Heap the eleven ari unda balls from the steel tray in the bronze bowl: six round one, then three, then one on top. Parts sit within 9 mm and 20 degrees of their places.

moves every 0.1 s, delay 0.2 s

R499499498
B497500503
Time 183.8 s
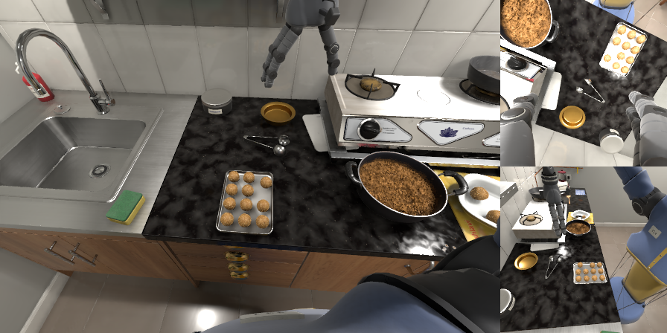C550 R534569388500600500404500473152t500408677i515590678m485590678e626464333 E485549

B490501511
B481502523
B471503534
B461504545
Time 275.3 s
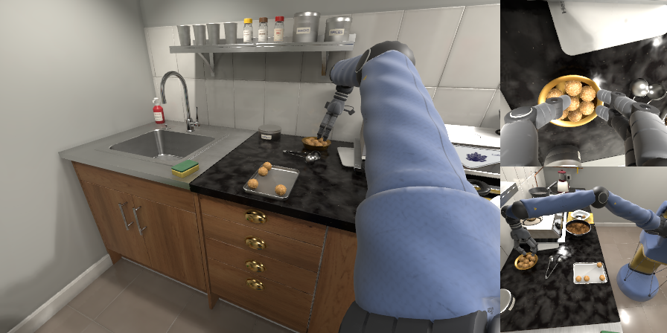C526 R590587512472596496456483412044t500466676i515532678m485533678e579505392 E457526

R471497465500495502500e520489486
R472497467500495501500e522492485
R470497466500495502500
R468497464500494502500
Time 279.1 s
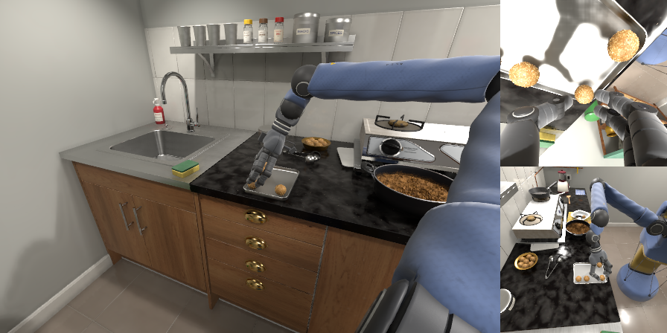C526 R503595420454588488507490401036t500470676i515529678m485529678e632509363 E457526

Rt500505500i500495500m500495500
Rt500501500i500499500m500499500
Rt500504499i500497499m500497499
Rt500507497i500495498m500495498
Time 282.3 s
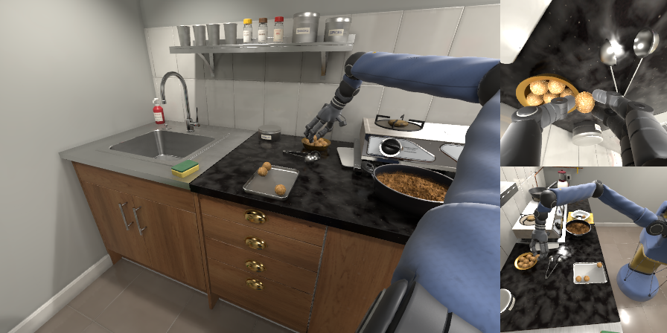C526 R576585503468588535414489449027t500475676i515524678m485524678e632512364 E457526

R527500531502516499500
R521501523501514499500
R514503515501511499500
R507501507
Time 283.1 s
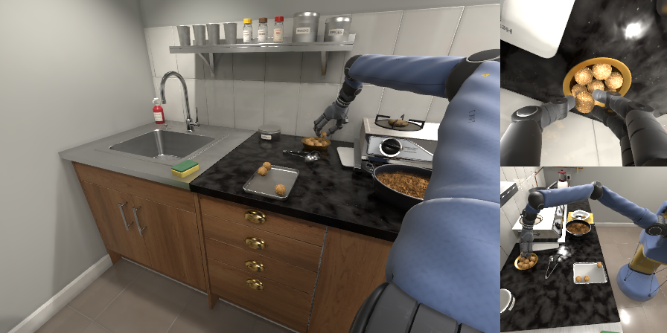C526 R592587521480588543403490476027t500475676i515524678m485524678e621511373 E457526

hold
R498502498
R497506497
R497507497
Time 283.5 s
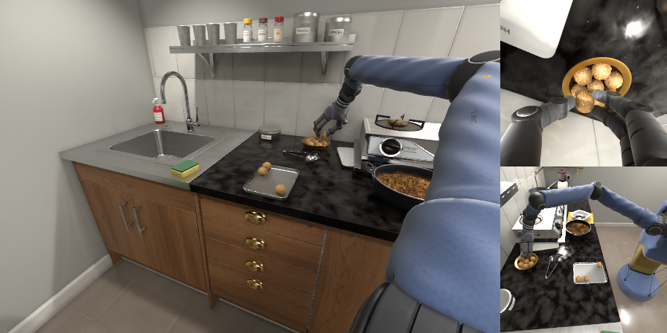C526 R592587521481588544403490477027t500475676i515524678m485524678e621511372 E457526

R499506498
R499504498
R499502498
hold
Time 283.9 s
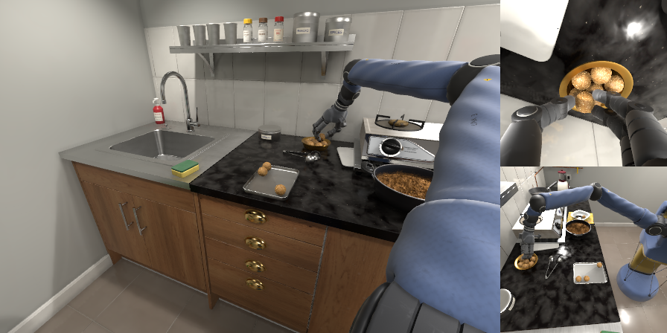C526 R591591521481588544403490477027t500475676i515524678m485524678e622513372 E457526

R500498498
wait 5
R500497497
hold
hold
hold
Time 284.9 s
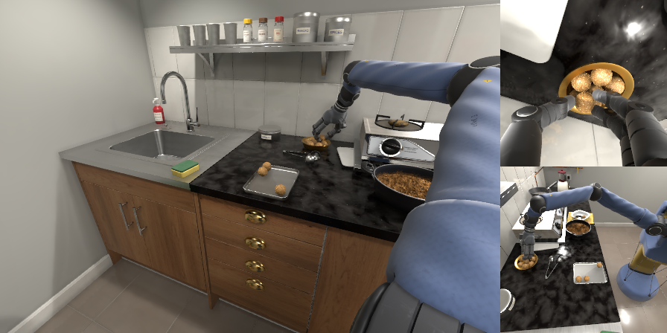C526 R591591521481588544403490477027t500475676i515524678m485524678e623514372 E457526

R500499498t500506498i500496499m500495499
R500499498t500502500i500499500m500498500
Rt500499500i500501500m500501500
Rt500498500i500502500m500502500
Rt500497500i500503500m500503500
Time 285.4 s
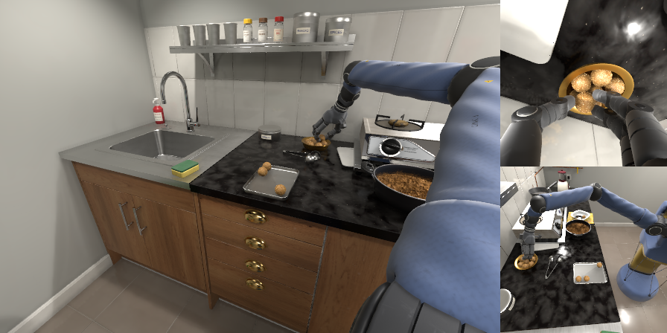C526 R591591521481588544403490477028t500474677i515525678m485525678e623514372 E457526

R500496498t500496500i500504500m500504500
R500488498t500493500i500506500m500507500
R498480497t500495500m500505500
R491473490499500500500
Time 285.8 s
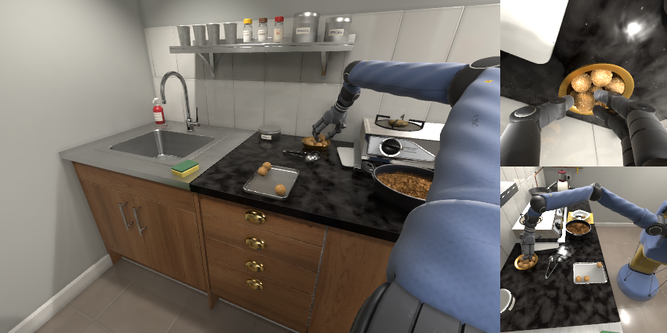C526 R591591521481588544403490477035t500471677i515528678m485528679e623514372 E457526

R482473481
R472479470498500499500i500501500
R465489462
R460496458498500500500
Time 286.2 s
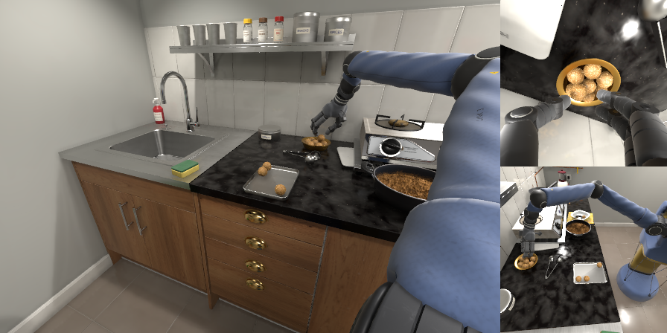C526 R587582517481588543403490477044t500466677i515532678m485533679e623509370 E457526

R459499458497500500500
R459499458497499500500
R458499458497499500500
R458499457
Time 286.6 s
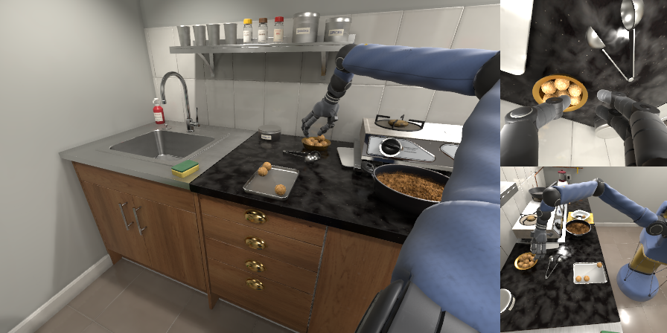C526 R572580501482589542403491478044t500466677i515533678m485533679e629509364 E457526

R458499457497500500500
R458499458497499500500
R458499458497499500500
R458499458497499500500e495492500
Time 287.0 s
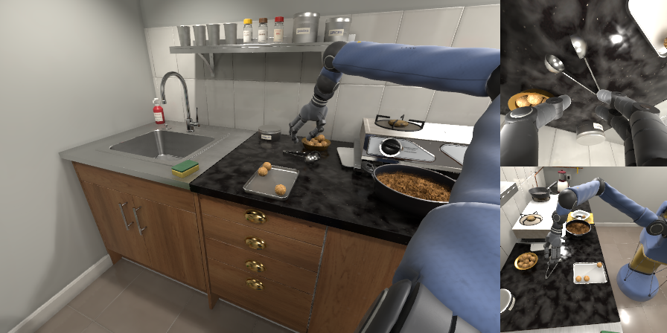C526 R555580484482590540403491478044t500466677i515533678m485533679e632508361 E457526

R459498458497500500500e490476495
R458498458497500501500e487474496
R458498457497499501500
R458501458497499501500
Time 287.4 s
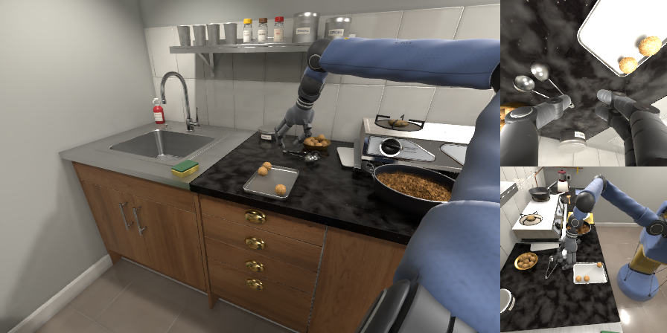C526 R538580467483591537403491478044t500466677i515533678m485533679e630502359 E457526

R459503460497499500500
R463508464
R470513470497499500500
R482517481
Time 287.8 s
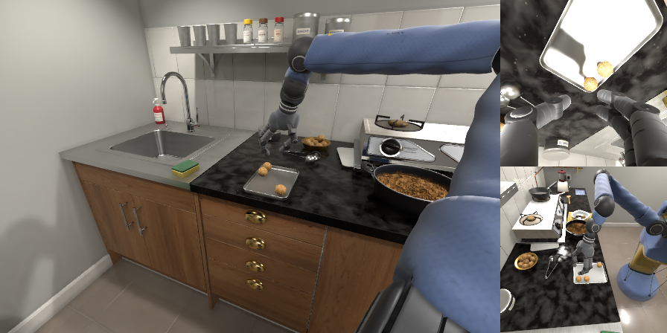C526 R521581450483592534403491478044t500466677i515533678m485533679e625494359 E457526

R491515491498500501500
R497509496
hold
hold
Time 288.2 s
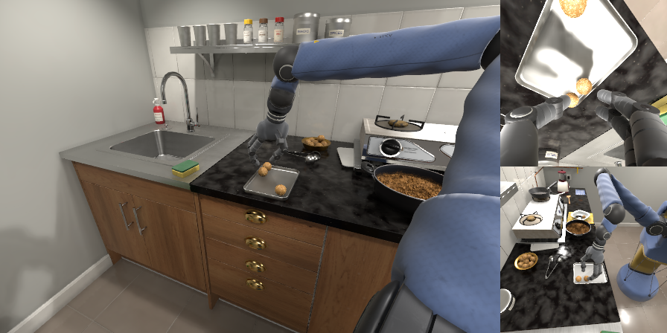C526 R513587442484593532403491478044t500466677i515533678m485533679e621493362 E457526

hold
hold
hold
R500499499
R500499499
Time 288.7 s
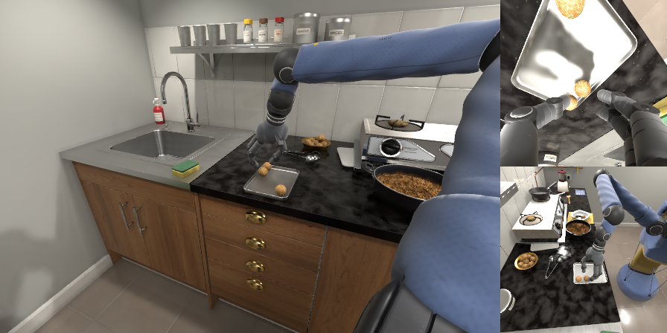C526 R513588441483593531403490478044t500466677i515533678m485533679e621494363 E457526

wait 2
R500513500t500506500i500495500m500494500
R500526500
R501528500t500506500i500495500m500494500
R500516499t500506500i500495500m500494500
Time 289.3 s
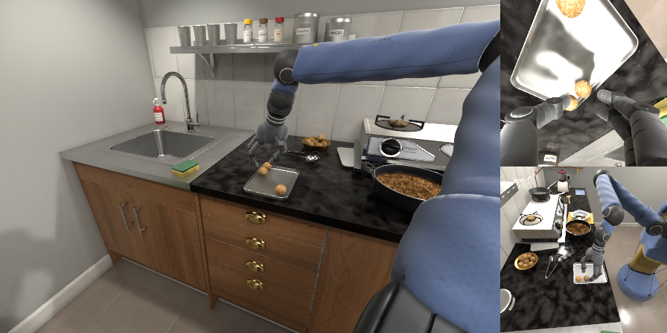C526 R513590442483593531403490478042t500467677i515532678m485532679e621495363 E457526

R500506498t500506500i500495500m500494500
Rt500501500i500495500m500498500
Rt500503499i500499500m500497499
Rt500506498i500497499m500495498
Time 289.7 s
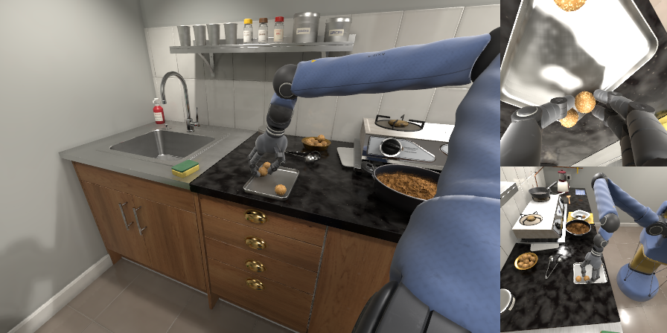C526 R513598442483593531403490478029t500474677i515526678m485525679e622499366 E457526

Rt500509497i500495498m500493498
Rm500493498
Rt500509497i500494498m500492498
R500497499
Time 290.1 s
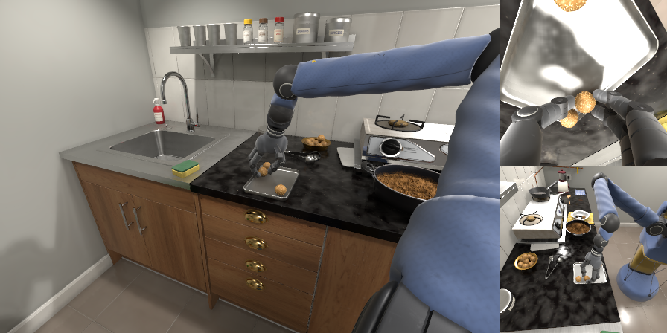C526 R513598442483593531403490478027t500475677i515525678m485524678e622499366 E457526

R500489499
R500478499500501500500
R501466501499508499500
R504460506498515499500
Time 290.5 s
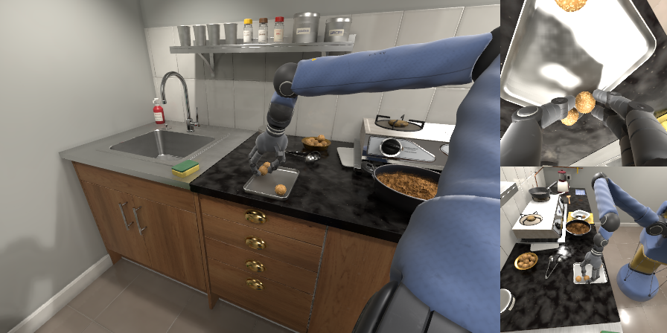C526 R513596442483593531403490478027t500475677i515525678m485524678e622499365 E457526

R513461517497518499500
R524468529497519499500
R531481538498519499500e484486502
R534491541498519499500e479480500
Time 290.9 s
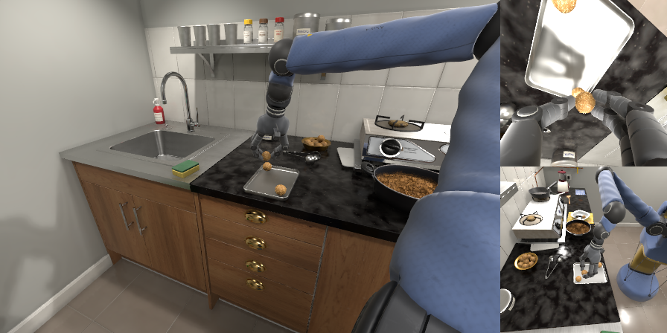C526 R517582447490595531400490498027t500475676i515525678m485524678e617489363 E457526

R535497542499519499500e478484503
R535496542500519499500e480493509
R536498542500519500500e483502514
R536498543500520500500e482505517
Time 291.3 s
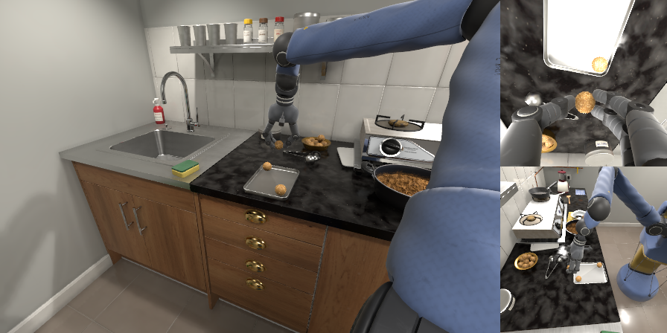C526 R531579465499596529404492526027t500475676i515525678m485524678e609481362 E457526

R536499542501519499500e480506518
R535498542502519499500
R535498542502519499500
R535498543502519499500
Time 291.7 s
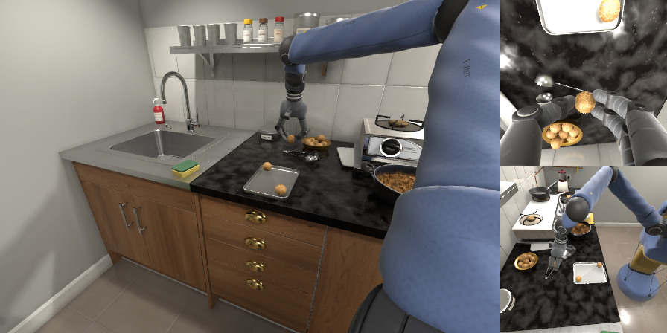C526 R546579483507596526414492551027t500475676i515525678m485524678e601481368 E457526

R535499543502519498500
R535499543503519498500
R535498543503519498500
R535498541503519498500e450517529
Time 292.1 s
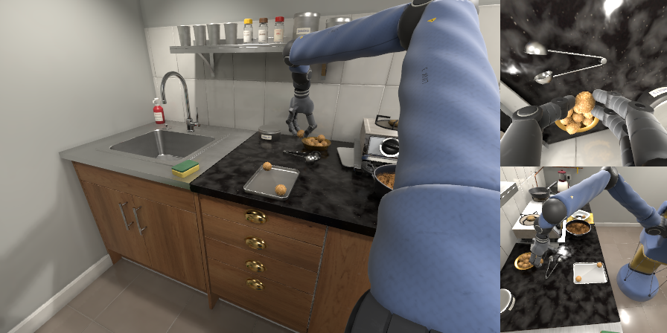C526 R561579501515596524432492573027t500475676i515525678m485524678e589484376 E457526

R530499537504519497500e446518528
R525498532504518496500e447524528
R519500524503515497500e456530526
R513501517503512497500
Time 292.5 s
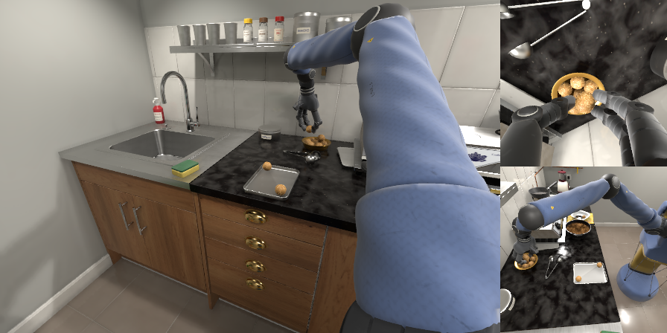C526 R575579518523595521454491588027t500475676i515525678m485524678e570489387 E457526

R508501508502507498500
hold
hold
hold
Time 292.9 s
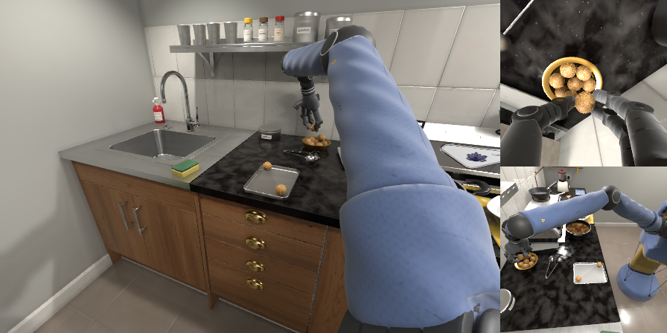C526 R580580525529594519467491594027t500475676i515525678m485524678e557498394 E457526

R499499498501500500500
hold
R500503498
R500512498
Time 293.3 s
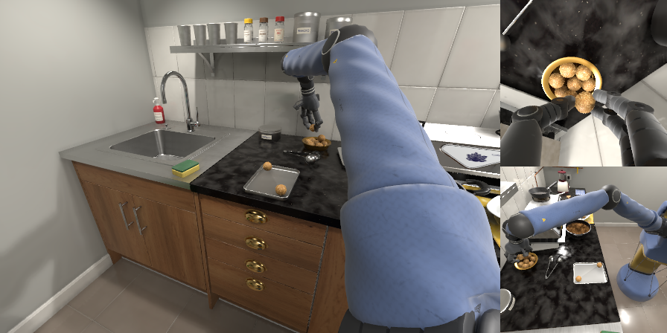C526 R580580525529594520467490594027t500475676i515525678m485524678e557498394 E457526

R500521498
R501522498
R501518498
R500511498
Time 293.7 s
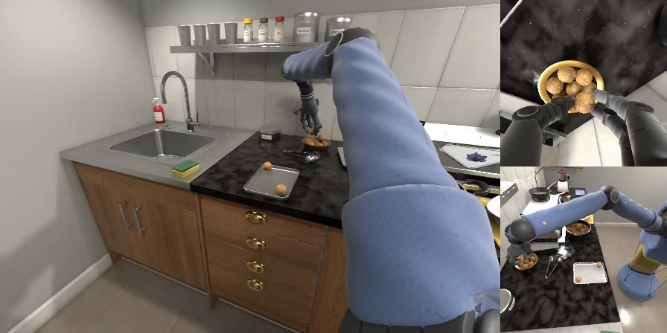C526 R580586525529594520467490594027t500475676i515525678m485524678e559499394 E457526

R499505498
hold
hold
hold
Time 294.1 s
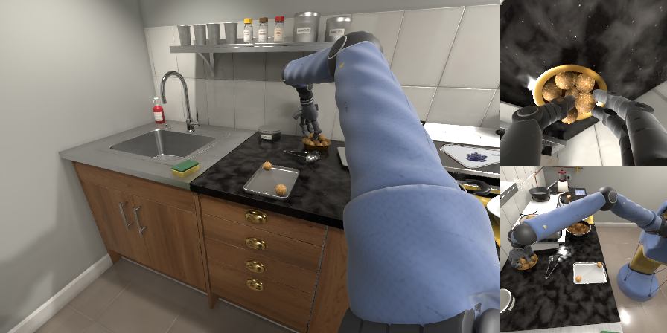C526 R580591525529593520467490594027t500475676i515525678m485524678e561501395 E457526

hold
hold
hold
R501497497
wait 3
R500499498t500505499i500497499m500496499
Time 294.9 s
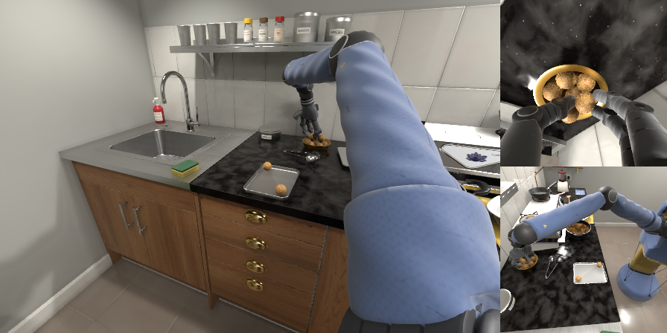C526 R580591525529594520467490594027t500475676i515525678m485524678e562500394 E457526

R500499498t500501500i500499500m500499500
R500499498t500499500i500501500m500501500
Rt500498500i500503500m500503500
Rt500496500i500504500m500504500
R500496498t500493500i500507500m500508500
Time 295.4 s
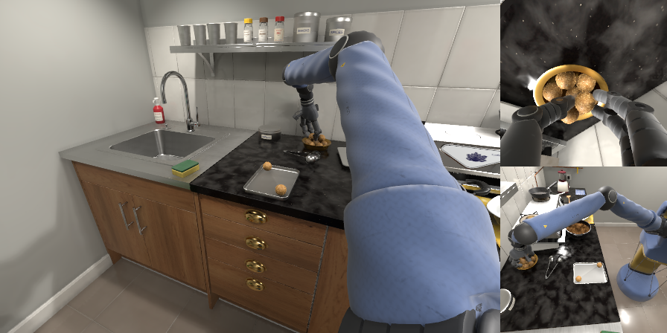C526 R580591525529594520467490594029t500474677i515526678m485525679e562501394 E457526

R500489498t500493500
R498481497500499500500i500503500
R494476490500494500500i500501500m500501499
R489475484501488500500
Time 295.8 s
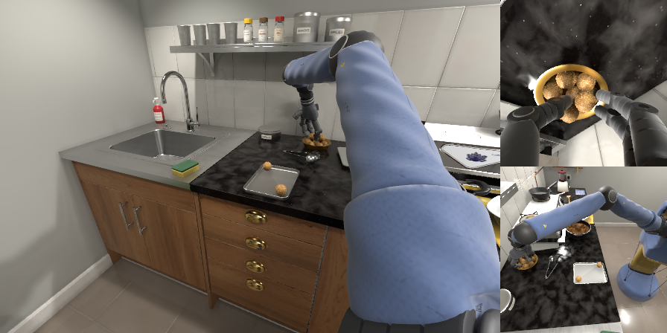C526 R580590525529594520467490594042t500467677i515532678m485532679e562500394 E457526

R485479477501485500500
R479487472500485500500
R475494468500485500500e538490482
R471497464500484501500e547498482
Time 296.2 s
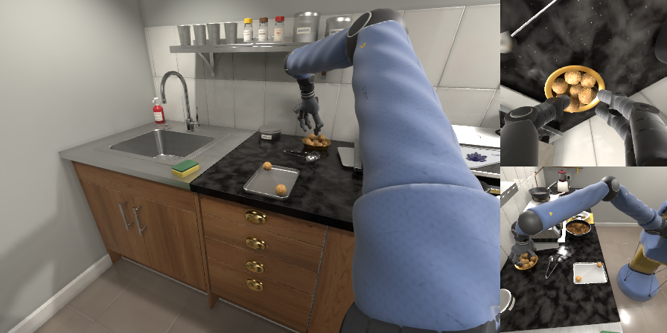C526 R576581520526593525454489588045t500465677i515533678m485533678e570490387 E457526

R468498459500482502500
R465498457500481501500
R464498456500480501500
R464499457499480501500
